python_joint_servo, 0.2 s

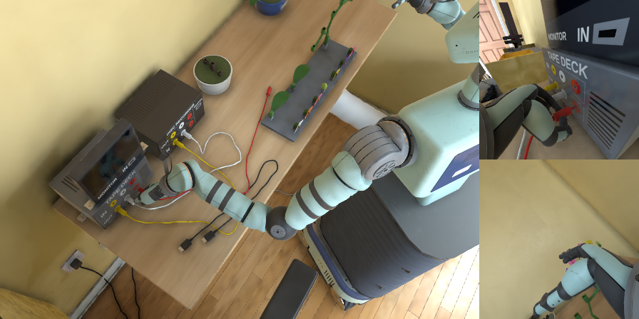R joints 23 40 -7 120 -101 27 -132, 489 -126 325, 7 99 12, 98 -9 19, 81, tips 13 -10 103, 18 89 104, 3 90 105. L joints 0 41 36 80 23 -73 119, 341 761 28, 55 24 -80, 40 -92 0, 4, tips 15 -26 91, 15 -48 92, 5 -37 53. Torso joints 243. Base. Camera -211 701 1182, 41 -20 -89, -44 -90 0
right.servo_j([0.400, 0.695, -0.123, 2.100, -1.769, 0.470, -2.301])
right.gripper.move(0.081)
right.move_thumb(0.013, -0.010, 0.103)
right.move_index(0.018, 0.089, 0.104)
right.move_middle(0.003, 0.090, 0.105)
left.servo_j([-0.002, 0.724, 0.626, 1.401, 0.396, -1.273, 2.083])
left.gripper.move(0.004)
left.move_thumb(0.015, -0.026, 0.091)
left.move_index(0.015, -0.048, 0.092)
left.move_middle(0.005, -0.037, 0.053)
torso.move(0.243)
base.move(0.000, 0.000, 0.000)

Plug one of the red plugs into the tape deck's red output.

left.servo_j([0.017, 0.733, 0.619, 1.374, 0.390, -1.263, 2.079])
left.gripper.move(0.000)
left.move_thumb(0.016, -0.031, 0.088)
left.move_index(0.016, -0.042, 0.089)
left.move_middle(0.005, -0.038, 0.053)
